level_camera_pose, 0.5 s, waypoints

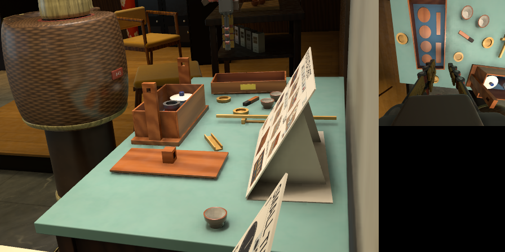R 124 327 1737, -1 100 0, -13 0 -99, 36. Base. Camera 1313, -3 35 93, 100 9 0
R531582684499600500487500401036 B500500500

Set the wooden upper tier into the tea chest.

R555608713500600501480501402036
